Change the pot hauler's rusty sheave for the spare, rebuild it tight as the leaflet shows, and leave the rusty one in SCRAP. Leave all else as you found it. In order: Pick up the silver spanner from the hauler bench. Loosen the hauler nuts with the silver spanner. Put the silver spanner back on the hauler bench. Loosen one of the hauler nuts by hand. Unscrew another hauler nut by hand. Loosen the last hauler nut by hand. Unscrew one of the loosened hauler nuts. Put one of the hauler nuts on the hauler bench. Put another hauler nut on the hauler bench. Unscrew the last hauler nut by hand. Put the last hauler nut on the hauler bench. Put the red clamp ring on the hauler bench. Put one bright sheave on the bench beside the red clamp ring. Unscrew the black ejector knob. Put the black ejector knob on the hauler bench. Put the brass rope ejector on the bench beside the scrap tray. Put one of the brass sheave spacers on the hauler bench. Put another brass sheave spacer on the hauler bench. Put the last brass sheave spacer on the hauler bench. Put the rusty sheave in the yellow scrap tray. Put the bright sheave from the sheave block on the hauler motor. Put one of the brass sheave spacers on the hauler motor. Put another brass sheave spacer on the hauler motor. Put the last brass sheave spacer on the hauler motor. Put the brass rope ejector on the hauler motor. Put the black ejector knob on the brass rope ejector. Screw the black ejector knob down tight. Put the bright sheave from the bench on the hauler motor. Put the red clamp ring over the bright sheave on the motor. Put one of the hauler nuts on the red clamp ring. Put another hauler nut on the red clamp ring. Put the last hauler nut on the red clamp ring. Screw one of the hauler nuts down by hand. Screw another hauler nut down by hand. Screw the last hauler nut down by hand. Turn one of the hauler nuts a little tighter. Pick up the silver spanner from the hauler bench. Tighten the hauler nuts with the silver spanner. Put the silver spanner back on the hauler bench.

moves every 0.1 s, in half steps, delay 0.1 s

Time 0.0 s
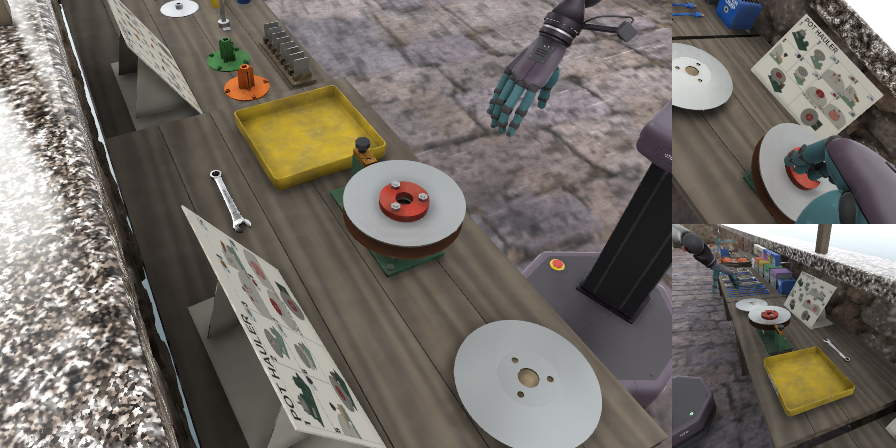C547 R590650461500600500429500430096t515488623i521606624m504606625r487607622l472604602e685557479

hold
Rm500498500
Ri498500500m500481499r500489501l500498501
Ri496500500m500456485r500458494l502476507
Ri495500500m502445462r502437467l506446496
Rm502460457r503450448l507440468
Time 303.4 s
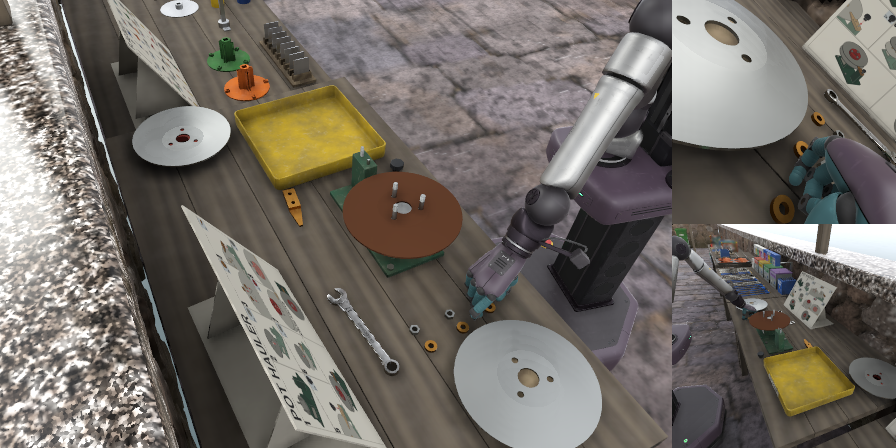C547 R578724402498600499424498435029t516516607i516577608m506543574r490541564l478539558e638606466

R501430504495496505500r500499501
R503398506491494508500
R505372503489492508500
R505356503488490510500
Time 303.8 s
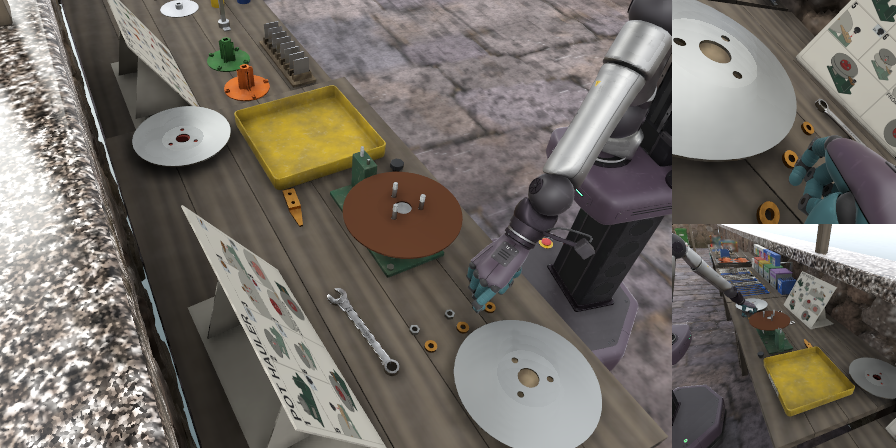C547 R577713403496600496425495434029t516516607i516577608m506543574r490541566l479539559e639601477

R502350510488490510500
R499348516486488513500
R493370530486488513500
R485404545488490510500
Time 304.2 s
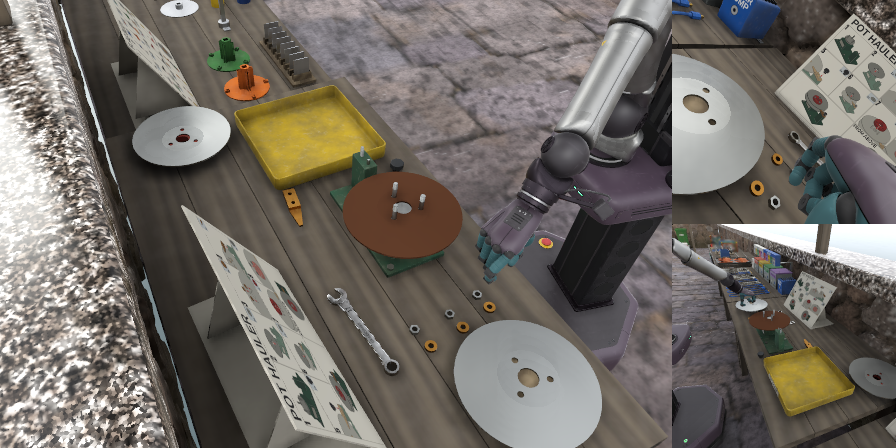C547 R577693403491599490429487431029t516516607i516577608m506543574r490541566l479539559e642596490

R480436558490492510500
R475458565491492508500
R473474570491492508500
R471486570493492505500
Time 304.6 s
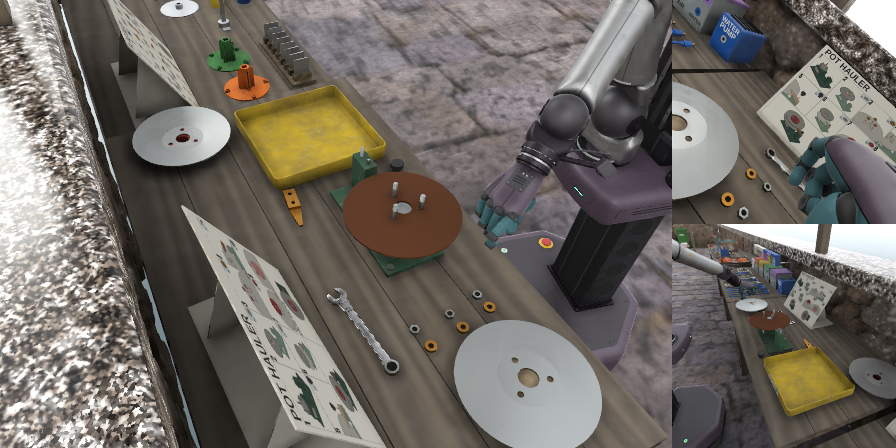C547 R575680410487598484433479429029t516516607i516577608m506543574r490541566l479539559e647594501

R471496570493494505500
R471498570493494505500
R470500574493496505500
R467498579493494507500
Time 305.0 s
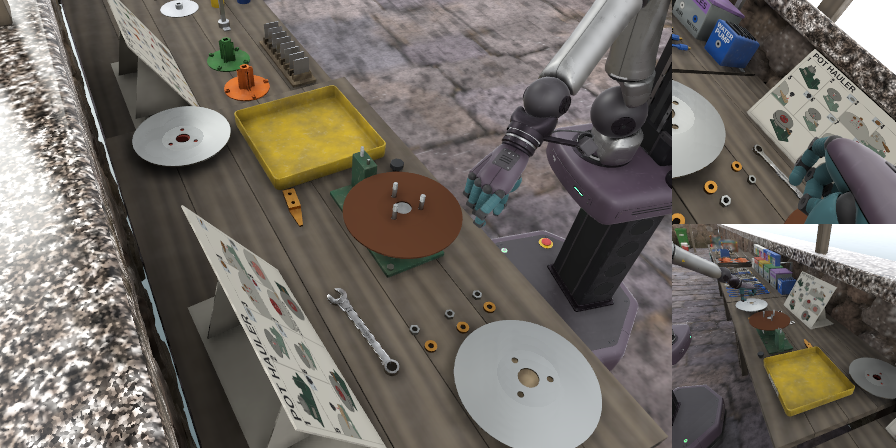C547 R570679420484597479436474427029t516516607i516577608m506543574r490541566l479539559e647594510

R466498583493494507500
R461496592491492508500
R454496609489492508500
R447496627488492510500
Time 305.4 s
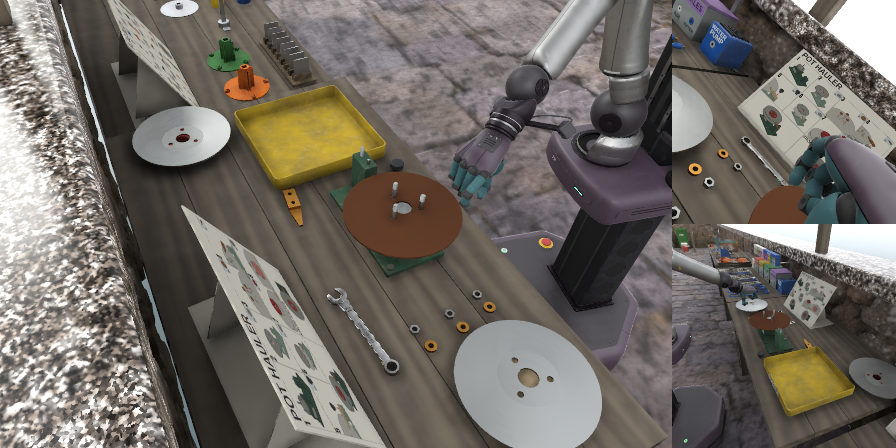C547 R565679432482595475440469426029t516516607i516577608m506543574r490541566l479539559e642597524

R443496640486490513500
R443502642486490513500
R448512633486490513500
R456526609488490510500
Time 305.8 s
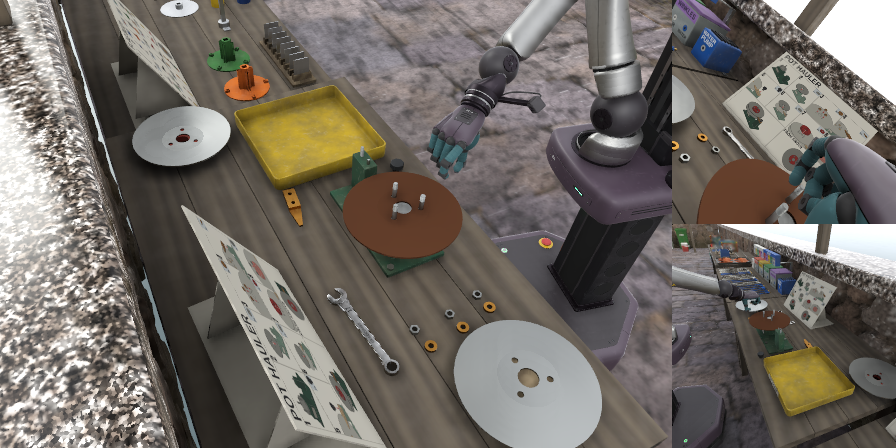C547 R557679452478592468445461426029t516516607i516577608m506543574r490541566l479539559e637608550

R472540572489492508500
R486544537
R496534513
hold
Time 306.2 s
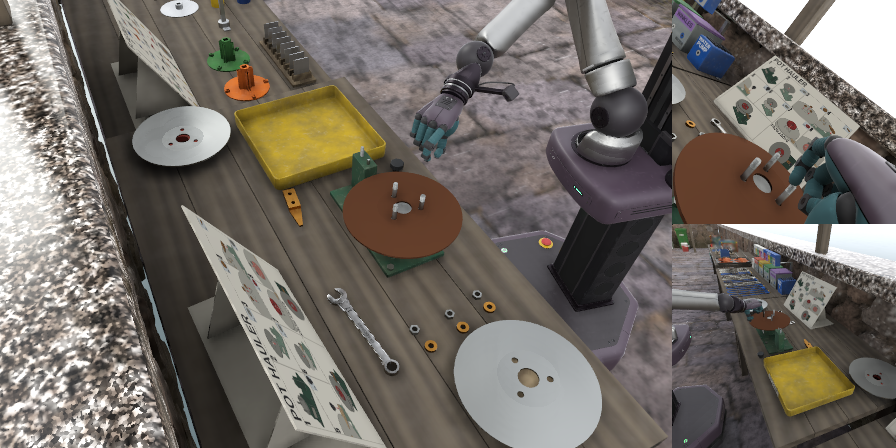C547 R551684466475588461451453426029t516516607i516577608m506543574r490541566l479539559e633626569

hold
hold
hold
Ri502497502m500494502
Ri505492505m500498506
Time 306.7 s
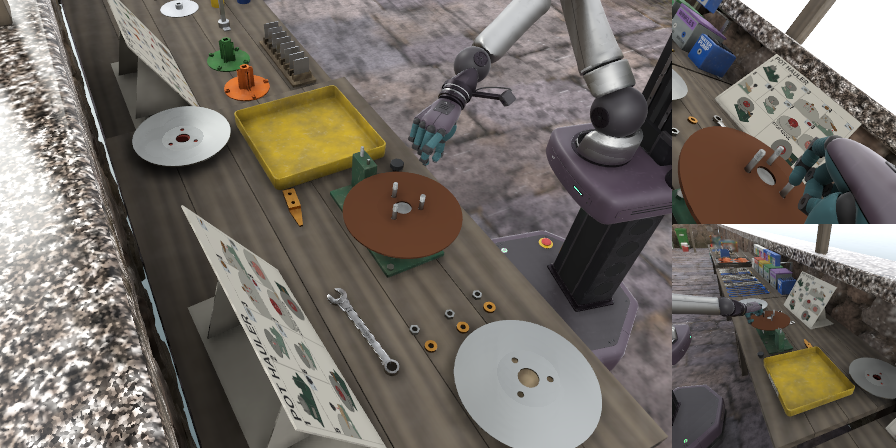C547 R551686466475588461451453426029t516516607i516577608m506543574r490541566l479539559e633626569

Ri504492504m499505512
Ri503503504m499506513
Ri501512504m499507512
Rm500509512
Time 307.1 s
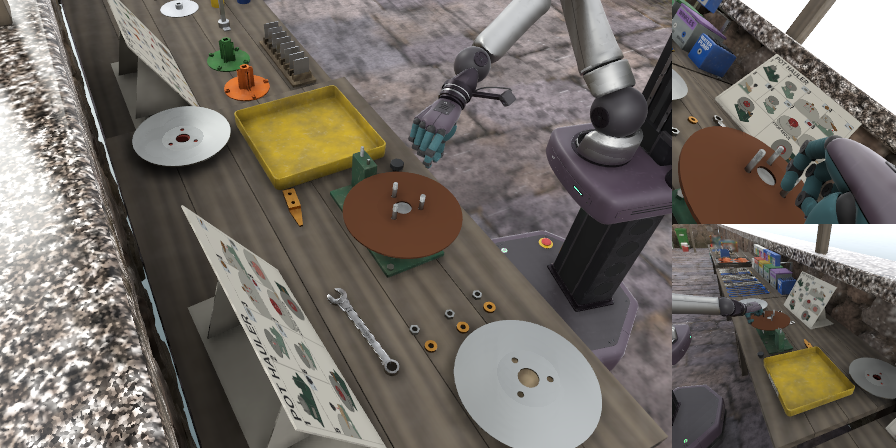C547 R551686466475588461451453426028t516516607i521574614m505545588r490541566l479539559e633626569

Ri500509503m500510512
Ri500507503m500511511
Ri500506503m500513510
Ri500506502m499514509
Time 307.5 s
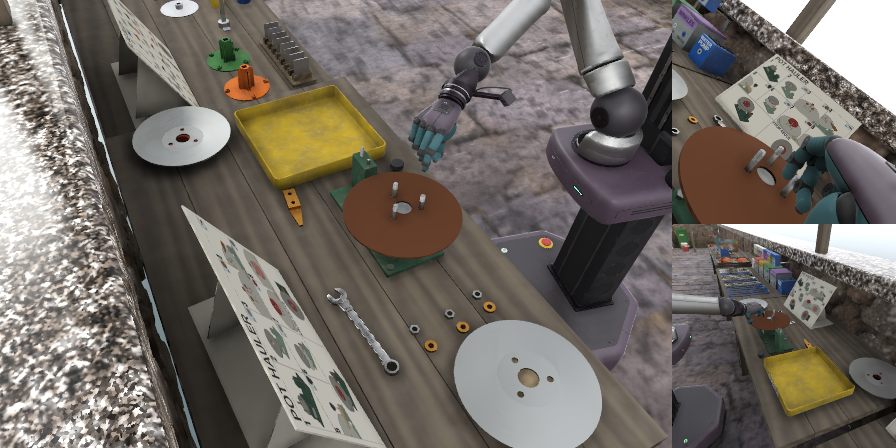C547 R551686466475588461451453426039t516516607i521586618m505556601r490541566l479539559e633626569

Ri500506502m500515508
Ri500506502m500517507
Ri501506501m500518505
Ri501507501m500518504
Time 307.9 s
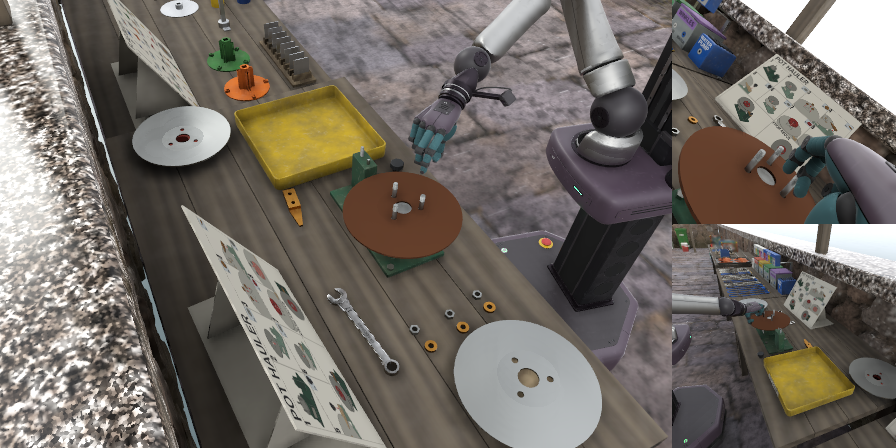C547 R551686466475588461451453426055t516516607i521595621m505578614r490541566l479539559e633626569

R502500500i501507500m500515503
R502510498500498502500i500507500m500511503
R502522498i500507499m500509502
R499530496i500506499m499507502
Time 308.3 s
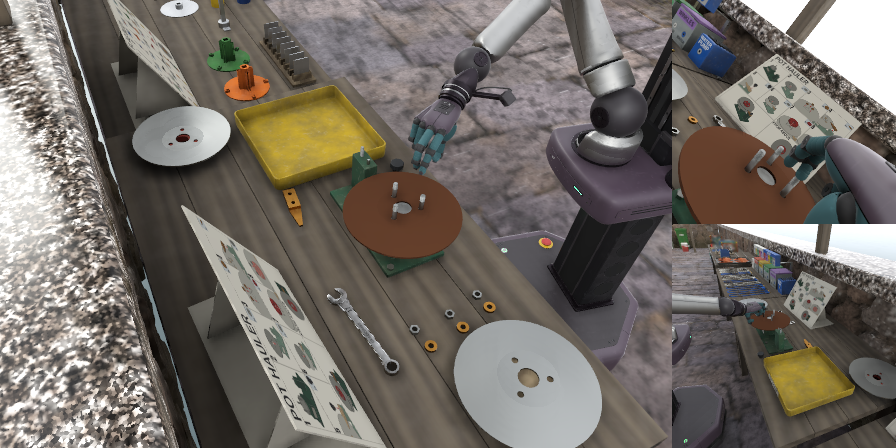C547 R551686466475588461452453426069t516516607i522605622m505597618r490541566l479539559e632627569

R499534496i500506499m499507502
R499536496i500505499m500506502
R502538498i500505499m500506502
R502536498i500505498m500506501
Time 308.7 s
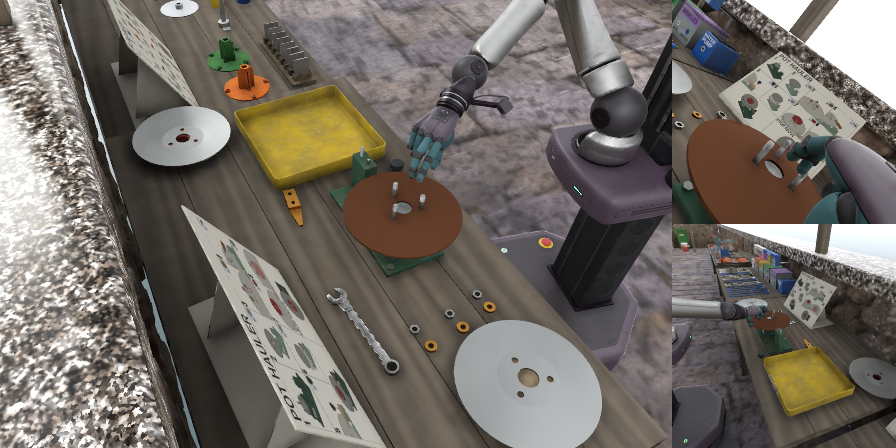C547 R550691466474588461452453426077t516516607i522612620m504605621r490541566l479539559e630629570

R502536500i500505498m500507501
R499534496i500505498m500507501
R497534492i501504499m500507500
R491524481i501503499m500507500
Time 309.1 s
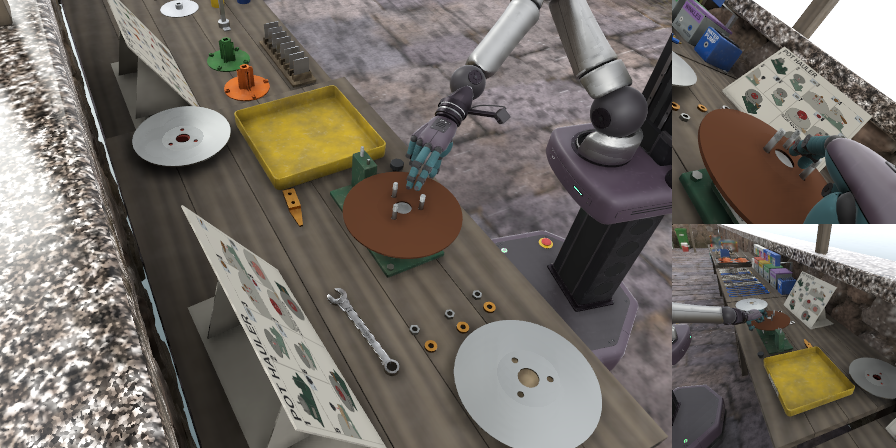C547 R550697465474588461452453426085t516516607i522618618m504614622r490541566l479539559e627633571

R485514474m500507499
R480504467
R480500467502500500500
R485498474509500494500
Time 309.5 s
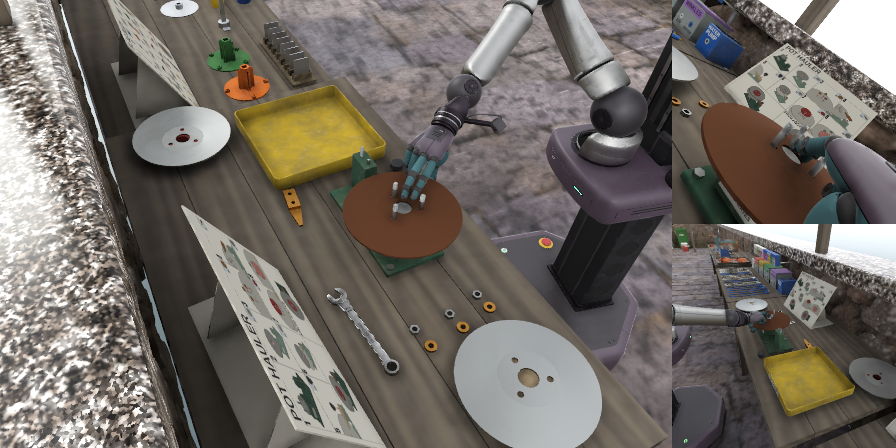C547 R548700462474588461452453426091t516516607i523621617m504623622r490541566l479539559e622634569

R491496485517500491500
R497494492526500483500
R499490494533500480500
R499482496540500475500
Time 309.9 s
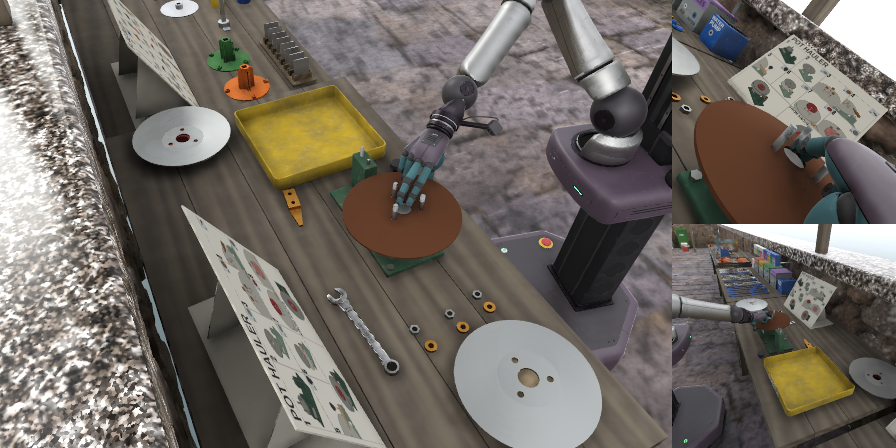C547 R546701459478592467451460423092t516515608i523621617m504623622r490541566l479539559e619627561

R499474496542500474500t500501499e529386353
R501470496542500474500m500498502e528404357
R499468494540500475500m500495503e522428370
R499472494535502478500m500492505e515452398
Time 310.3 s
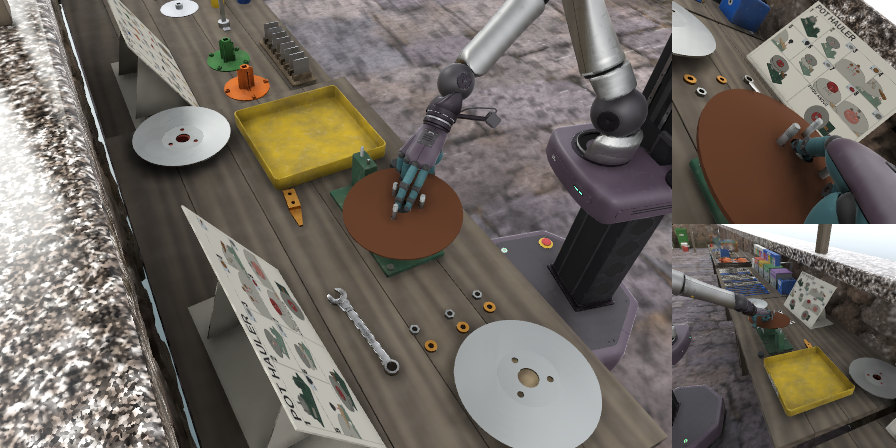C547 R547698460492599487447485417094t517515607i523622617m504627620r490541566l479539559e623608538

R499478496529502481500m500488506
Ri500501499m500484507
R501492496515500491500i499502498m499481507
Ri500505496m499480506
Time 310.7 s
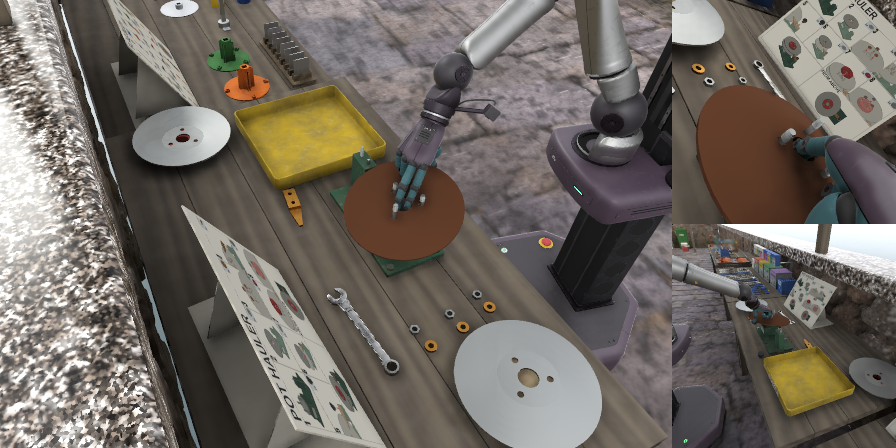C547 R547695460499600498446498416095t517514608i523622616m505626622r490541566l479539559e624605531

Ri500508494m498482505
Ri501508494
Ri500498502m500502499
Rt499501500i494480510m500476503
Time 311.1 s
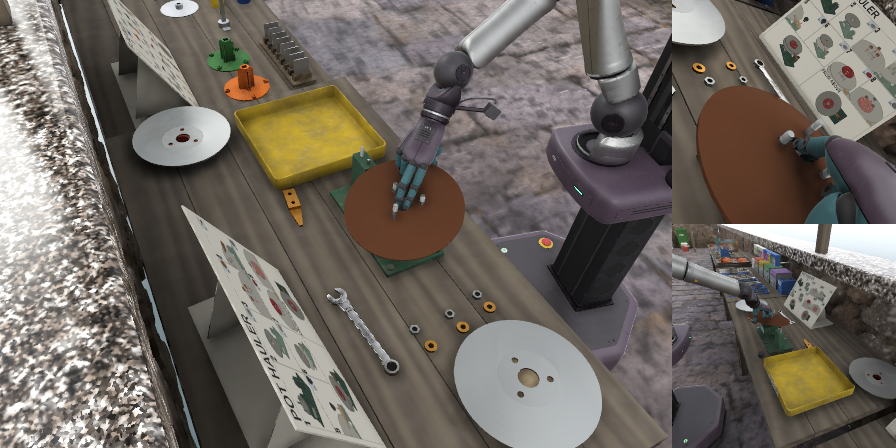C547 R547694460499600499446498416095t517514608i523626614m503621623r490541566l479539559e625605530

Ri492469511m501433482
Ri494479508m503423452
Rt499508499i499487505l500500499
Rt499512498i503491504r500500498l500500498
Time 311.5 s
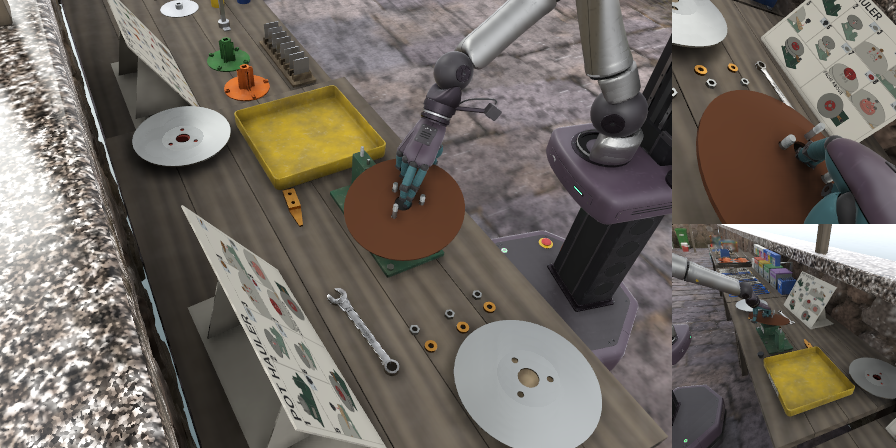C547 R547695459500600500448501415078t516507609i514611621m504589616r490541566l479539559e624605529

R499498506r500500497l500500497
Rt498513497i504486506
Rr500500498
Rt497514496i504484507r500500498
